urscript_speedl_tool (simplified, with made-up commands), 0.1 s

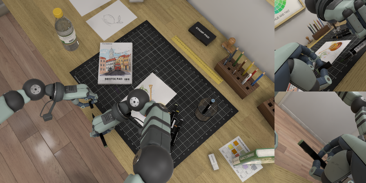R -128 885 203, -30 94 -18, -87 -35 -36, 1, tips 15 28 90, 16 47 92, 5 38 53, -8 36 47. L -159 879 313, 45 88 -16, -86 38 -34, 2, tips 15 -28 90, 16 -47 91, 5 -38 53, -9 -36 47. Camera 945, 0 93 38, 100 0 0

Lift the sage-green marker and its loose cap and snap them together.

right: speedl(in_tool([-0.035, -0.009, -0.020, 0.01, -0.05, 0.03]), a=5)
right: rq_move(255)
right: set_thumb([0.000, 0.000, 0.000])
right: set_index([0.000, 0.000, 0.000])
right: set_middle([0.000, 0.000, 0.000])
right: set_ring([0.000, 0.000, 0.000])
left: speedl(in_tool([-0.004, 0.006, 0.007, 0.09, 0.02, -0.03]), a=5)
left: rq_move(255)
left: set_thumb([0.000, 0.000, 0.000])
left: set_index([0.000, 0.000, 0.000])
left: set_middle([0.000, 0.000, 0.000])
left: set_ring([0.000, 0.000, 0.000])
